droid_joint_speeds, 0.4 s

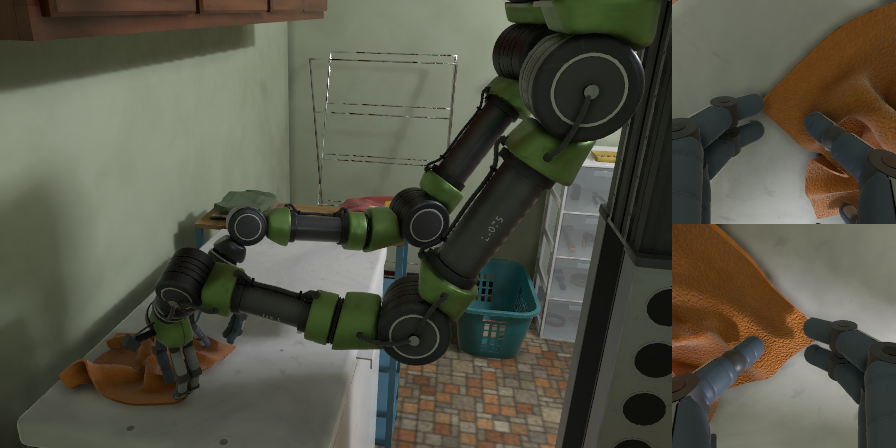R joints -24 28 70 14 -60 158, 640 57 884, 0 0 -100, -73 -68 0, 30, tips 0 -24 145, 12 23 146, -12 23 147. L joints 3 21 81 24 -70 141, 653 207 885, 0 0 -100, 82 -57 0, 30, tips 0 24 145, 12 -23 147, -12 -22 147. Torso joints 672. Base. Camera 225 953 1496, 18 -92 -36, -98 -20 2

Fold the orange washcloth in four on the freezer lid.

[-0.01, 0.04, -0.07, -0.03, 0.00, 0.04, 0.76, 0.000, 0.000, 0.000, 0.000, 0.000, 0.000, 0.000, 0.000, 0.000, -0.04, 0.07, -0.10, -0.04, 0.02, 0.03, 0.76, 0.000, 0.000, 0.000, 0.000, 0.000, 0.000, 0.000, 0.000, 0.000, 0.000, 0.000, 0.000, 0.000]
